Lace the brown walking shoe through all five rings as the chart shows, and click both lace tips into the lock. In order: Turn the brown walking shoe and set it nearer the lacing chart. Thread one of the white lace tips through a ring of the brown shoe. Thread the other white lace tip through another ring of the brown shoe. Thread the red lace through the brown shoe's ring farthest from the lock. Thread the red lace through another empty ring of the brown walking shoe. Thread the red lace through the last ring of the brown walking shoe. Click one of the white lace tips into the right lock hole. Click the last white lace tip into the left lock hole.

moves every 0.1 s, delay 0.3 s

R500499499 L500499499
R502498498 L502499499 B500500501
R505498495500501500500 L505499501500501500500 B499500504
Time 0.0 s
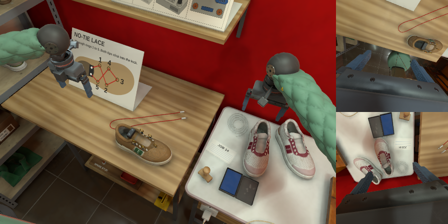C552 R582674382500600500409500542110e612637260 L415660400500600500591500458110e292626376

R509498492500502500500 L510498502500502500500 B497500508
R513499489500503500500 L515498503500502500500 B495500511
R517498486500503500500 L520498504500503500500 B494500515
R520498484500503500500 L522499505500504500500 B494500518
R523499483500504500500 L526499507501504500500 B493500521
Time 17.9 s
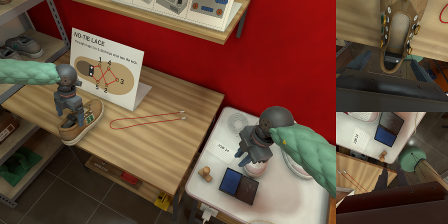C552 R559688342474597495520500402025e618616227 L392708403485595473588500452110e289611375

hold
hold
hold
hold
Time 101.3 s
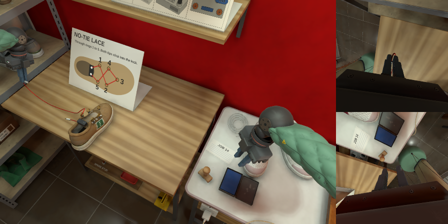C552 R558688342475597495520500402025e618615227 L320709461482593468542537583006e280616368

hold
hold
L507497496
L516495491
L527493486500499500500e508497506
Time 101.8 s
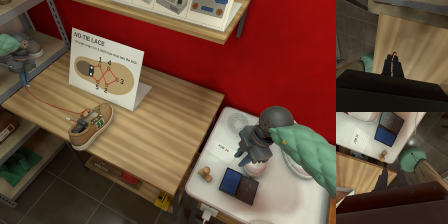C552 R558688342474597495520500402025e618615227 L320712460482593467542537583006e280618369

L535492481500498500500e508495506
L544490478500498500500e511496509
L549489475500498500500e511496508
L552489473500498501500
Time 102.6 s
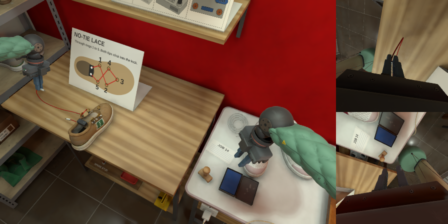C552 R558688342474597495520500402025e618617227 L346708447482593467539537584006e282615370

L548490466499494498500e514497510
L549491465499494498500e516500511
L548490467499494498500e516500511
L551490472499495498500e524499516
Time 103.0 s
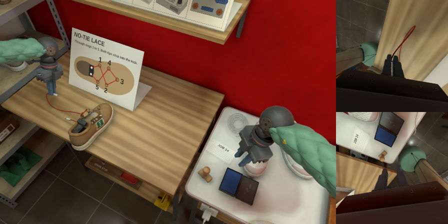C552 R559687342474597495520500402025e618615227 L366703435484593466533537587006e285613372

L553493478500497499500e531500520
L557494485e539503524
L557495490500500499500e544503525
L553497492e544503523
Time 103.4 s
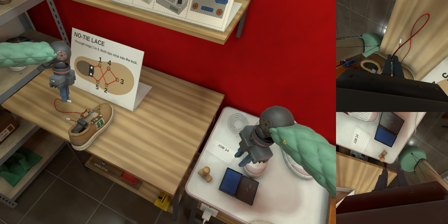C552 R559688342474597495520500402025e618616227 L387700422489593464527537589006e291612376

L545501492e539505519
L520509494500500499500e523508511
L495517496
L482519497500500499500
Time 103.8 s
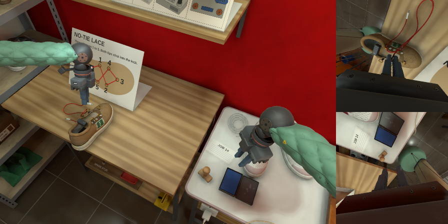C552 R559688342474597495520500402025e618615227 L411699417489593464526537589006e306612385

L483513497
L491505499
hold
hold
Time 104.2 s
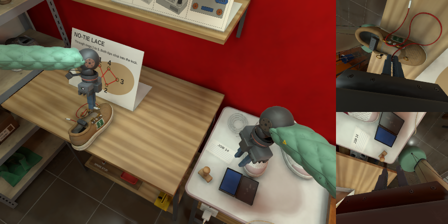C552 R559688342474597495520500402025e618615227 L413705415490593464527537589006e308615386

L499499499
hold
hold
L497499499
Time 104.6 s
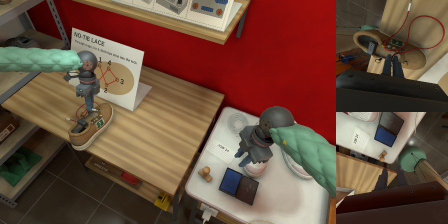C552 R559688342474597495520500402025e618616227 L412706415490593464527537589006e307615385

L497499499
hold
hold
L497506498
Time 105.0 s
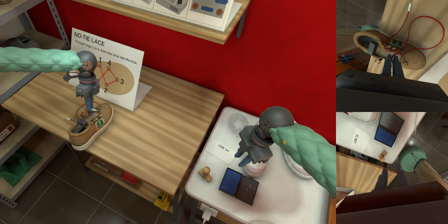C552 R559688342474597495520500402025e618615227 L411706415490593464527537589006e306615385

L496512496
L497514494
L499510494
L503506495
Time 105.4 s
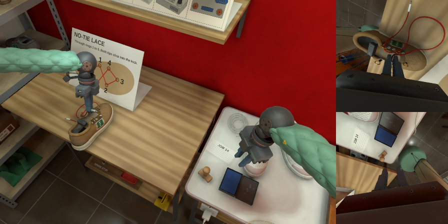C552 R559688342474597495520500402025e618615227 L411708414490593464527537589006e306616385

L505501497
L504498498
hold
hold
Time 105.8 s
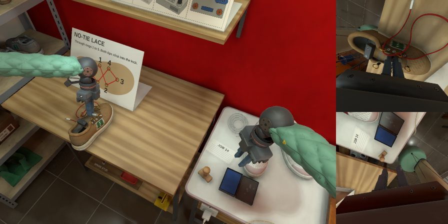C552 R559688342474597495520500402025e618615227 L411712413490593464527537589006e306618385

hold
L495498501
L492495503e500498500
L493485506e502492501
Re500500508 L497475508500501500500
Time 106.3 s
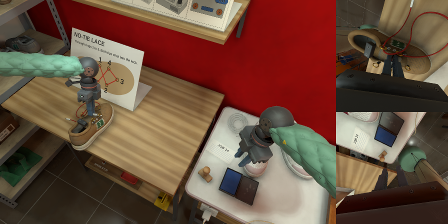C552 R559688342474597495520500402025e618616227 L412712413490593464527537589006e307618386

L499465510502505501500
L495461512503508502500e506484502
L482460518503509501500e499478498
L465469523502507501500
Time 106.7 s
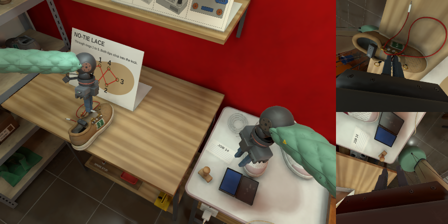C552 R559687342474597495520500402025e618615227 L410706415490593464527537589006e306615385

L452481527502504501500
L447491528
L443502527e479503488
L442507526e480504488
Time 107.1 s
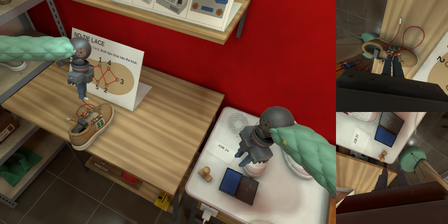C552 R559688342474597495520500402025e618616227 L403692422485594469536534587006e302608382

L444509522e482507489
L444512520e484509490
L442514520e485508490
L443515519e488508492
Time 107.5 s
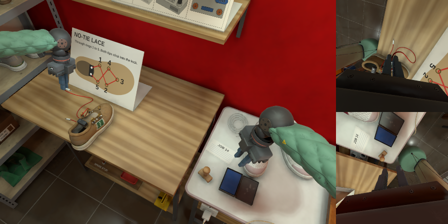C552 R558687342474597495520500402025e618615227 L381692434484594470537534586006e291608376

L443517520
L443518520
L445519519
L445520519e497509498
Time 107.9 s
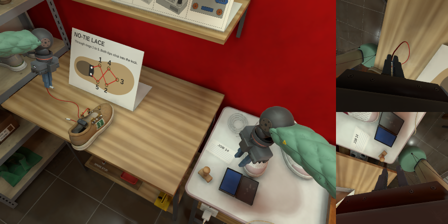C552 R559688342474597495520500402025e618616227 L358697443484594470537534586006e283611370

L446520519
L452518514
L478511492501497501500
L509501468502493502500
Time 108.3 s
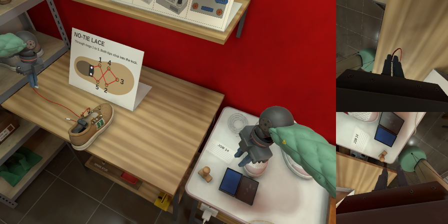C552 R558688342474597495520500402025e618615227 L335706451484594470537534586006e277615366

Re500499507 L531492454502492503500e490495491
L538490451501491503500e494495494
L543489455501492502500e500497500
L548489459500493502500e505498505
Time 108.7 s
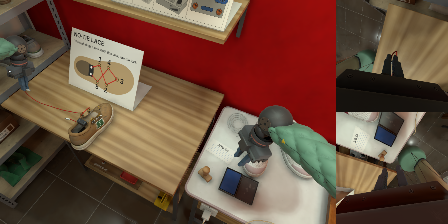C552 R558688342475597495520500402025e618615227 L325711449484594470533533588006e272617362

L551488466500495501500e513495512
Re500502508 L555487470500496501500
L556485474e523495521
L557483476499498500500
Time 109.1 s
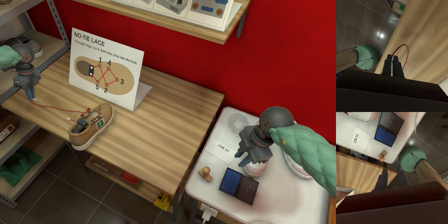C552 R559688341474597495520500402025e618615227 L342707431483594471522532592006e269615359

L559489478498500498500
L561490484497502495500e534501528
L561494488495505493500e539501530
L559496490494505493500e540503529
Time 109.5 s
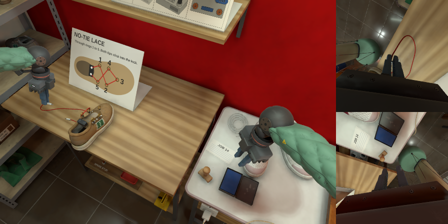C552 R559688342474597495520500402025e618616227 L364702420483594470518533593006e276612365

L552499490496504495500e537505525
L548500488
L545501486
L541503488
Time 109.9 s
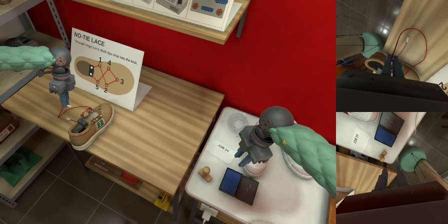C552 R559688342474597495520500402025e618616227 L389700415488593465525537590006e289612375

L527508498
L511514509
L498513514
L493509513e508504504
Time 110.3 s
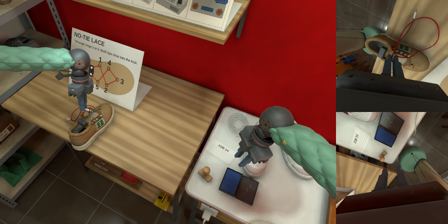C552 R559688342474597495520500402025e618616227 L409701410489593464527537589006e302613383

L493505508
hold
L499499499
hold
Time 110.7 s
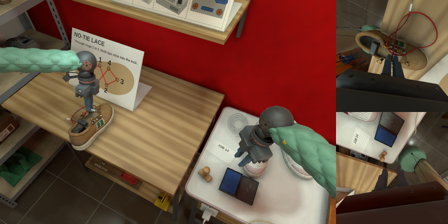C552 R559688342474597495520500402025e618616227 L411706414490593464527538589006e306616385

hold
hold
hold
L499499500
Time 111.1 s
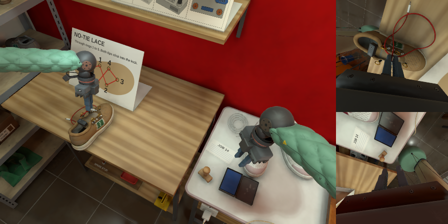C552 R559688342474597495520500402025e618616227 L411706415490593464527537589006e306616385

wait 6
L496491501
L491484504
L480480510501502500500
L469483516501505500500
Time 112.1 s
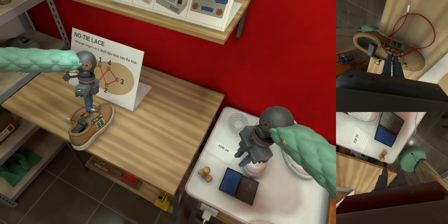C552 R559688342474597495520500402025e618616227 L410706415490593464527537589006e306616385

L457491523501510500500e486495492
L450500526501512500500
L447504528502513500500
L447505529502511500500e486503492
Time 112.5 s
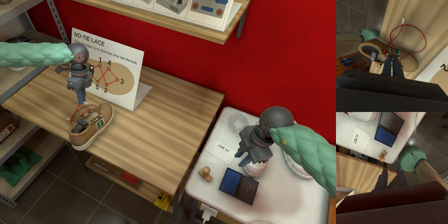C552 R559688342474597495520500402025e618616227 L401700421488593466532536588006e301613382

L446507530501507500500e487503492
L448508530e488505492
L448510529e491508494
L449509530501500500500e494506496
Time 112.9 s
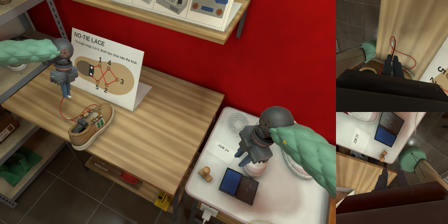C552 R559687342474597495520500402025e618616227 L380702433484594469546535582006e292613377

L450510530
L449510530
L450510530
L450511530e506509505
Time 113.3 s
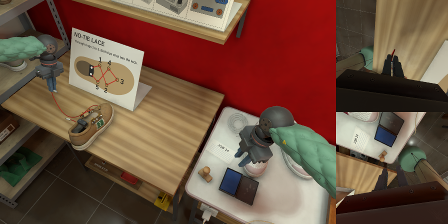C552 R559688342474597495520500402025e618616227 L359706446484594470547534582006e286614373

L456510527e509507507
L463508522e509507507
L473506515e509508507
L483503510
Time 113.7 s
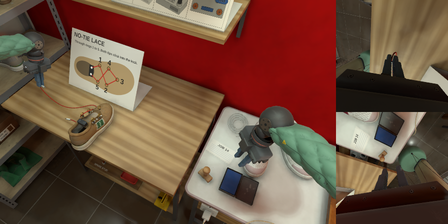C552 R558687342474597495520500402025e618616227 L339711458484594470547534582006e284618372

L492501505
hold
hold
hold
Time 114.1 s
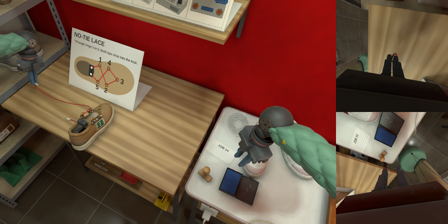C552 R558688342474597495520500402025e618616227 L328714465484594470547534582006e285619372

hold
hold
hold
L501498498
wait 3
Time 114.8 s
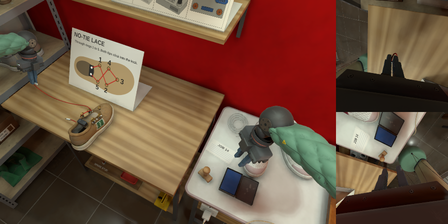C552 R558688342474597495520500402025e618616227 L328714465483594470547534582006e285620373

L508498500
L518496500501500499500
L531494501503500499500
L541493500504500498500e517500513
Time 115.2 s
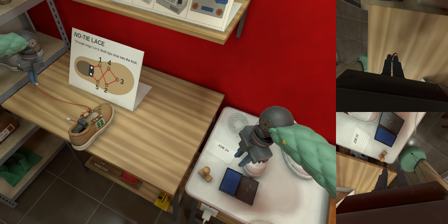C552 R558688342474597495520500402025e618616227 L329713464483594470547534582006e285619372

L551491499504500498500e523497515
L556490497504501497500e524499516
L558490493503504497500e525500516
L556489487501507497500e524500515
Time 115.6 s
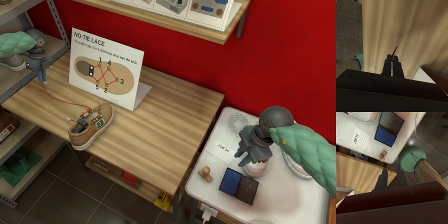C552 R558687342474597495520500402025e618616227 L343712465485595474547530583006e288619375

L557488482499509497500e526497515
L554489478498510497500e525498514
L553490475498510497500e524500513
L550488472498510498500e523498512
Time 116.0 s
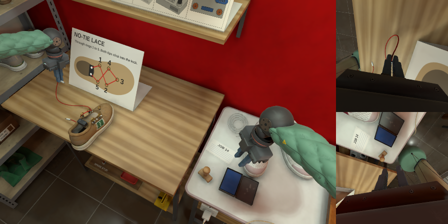C552 R559687342474597495520500402025e618616227 L367708462487597478554526580006e295617379

L546489465497507501500e524497512
L541489460497504505500
L536490457496502507500
L535490455496502508500
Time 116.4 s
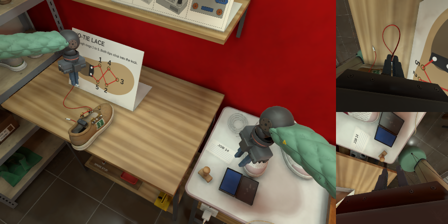C552 R559688342474597495520500402025e618616227 L389704451486596477566526571006e303615383

L533494459497501505500e526496511
L532496463
L531498467499500501500
L529500469
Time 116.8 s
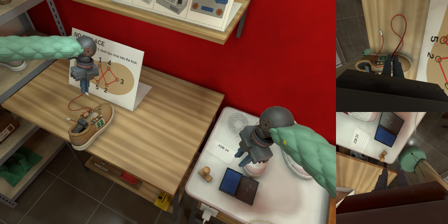C552 R559688342474597495520500402025e618616227 L405700433476593474565536567006e311612387

L518507477
L503514486
L493516495
L489512500e502505501
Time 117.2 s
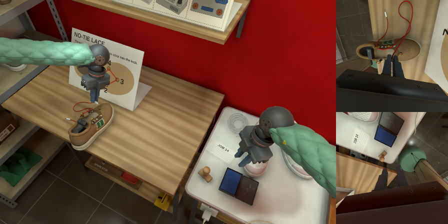C552 R559688342474597495520500402025e618616227 L417700420474593473564537567006e318611390

L492505502e502504501
Le505502502
L499499499
hold
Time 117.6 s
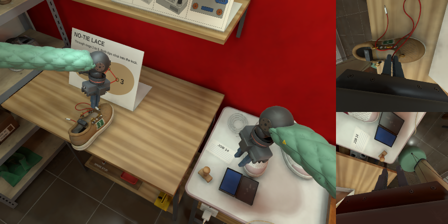C552 R558688342474597495520500402025e618616227 L415706419474593472564538567006e318614390

hold
hold
L497499500
hold
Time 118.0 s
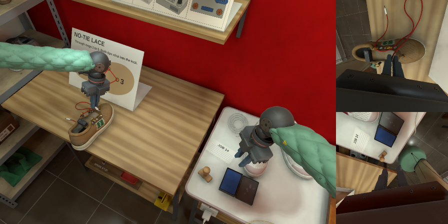C552 R559688342474597495520500402025e618616227 L415706419474593473564537567006e317614390

hold
hold
L496505497
L494511495
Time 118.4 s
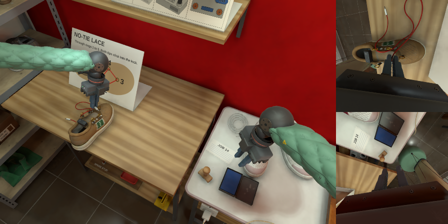C552 R559688342474597495520500402025e618616227 L415706419475593473564537567006e317614390

L494514494
L497510494
L500505494
L503501494
L503499496
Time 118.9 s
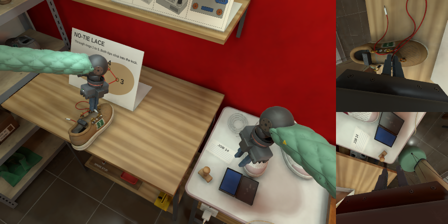C552 R559688342474597495520500402025e618616227 L413710418475593473564537567006e316616389

hold
hold
hold
hold
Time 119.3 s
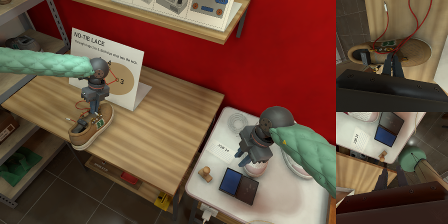C552 R559688342474597495520500402025e618616227 L414712416474593473564537567006e316617389

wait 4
L500499499
hold
hold
hold
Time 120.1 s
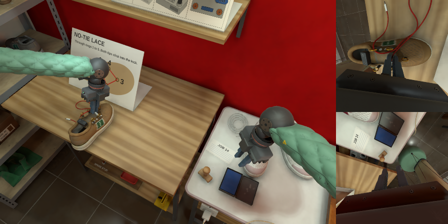C552 R559688342474597495520500402025e618616227 L414712416474593473564537567006e316617389

L499498499
L500498499
L502498498
L503499497
L503499496
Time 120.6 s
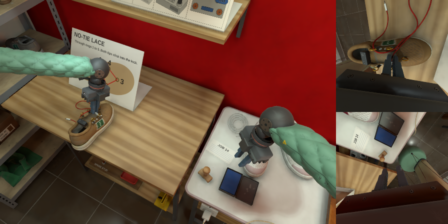C552 R559688342474597495520500402025e618616227 L415712416474593473564537567006e317617390

L504499495
L505499493
L506499492
L504498494
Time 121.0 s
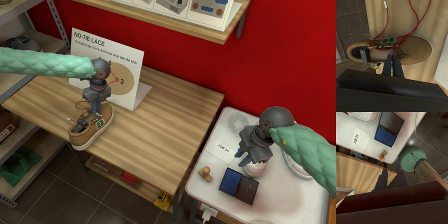C552 R559688342474597495520500402025e618616227 L416712415474593473564537567006e318617390

hold
hold
hold
hold
